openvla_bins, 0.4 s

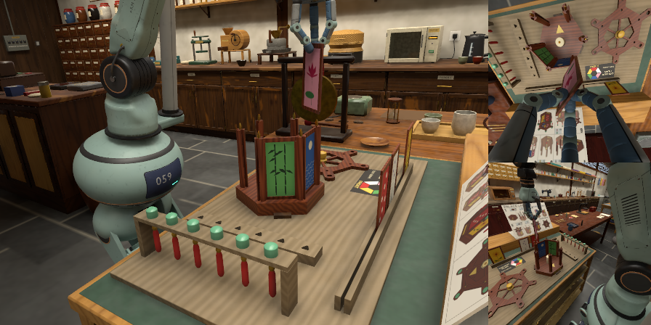R 152 -252 741, 8 95 29, 94 -17 28, 1, tips 0 -11 146, 6 4 146, -5 4 146. Base. Camera 1212, -6 -93 -36

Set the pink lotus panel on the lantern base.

121 126 159 125 104 118 0 128 128 128 128 128 128 128 128 128 128 128 128
